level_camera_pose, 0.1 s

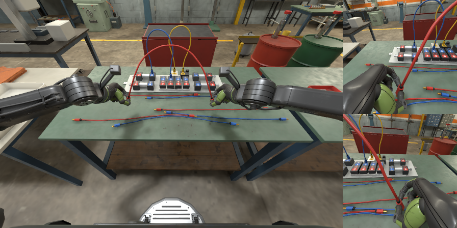R 174 381 405, -46 86 20, 43 2 90, 3, tips 18 34 107, 21 58 108, 7 46 62, -10 43 55, -22 42 50. L -182 377 407, 46 87 20, 42 -1 -91, 3, tips 18 -33 107, 20 -58 108, 7 -45 62, -10 -43 55, -22 -43 50. Base. Head 0 49. Camera 527, 0 75 66, 100 0 0
R543595351454586520543502590003t500500500i500500500m500500500r500500500l500500500 L454594352546587520542499409003t500500500i500500500m500500500r500500500l500500500 B500500500 E500500

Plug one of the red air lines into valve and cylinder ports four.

R543594352452584525547500588000t501512493i500490494l501500500 L457593353547584526547501412000t501489494i501511493l501500500
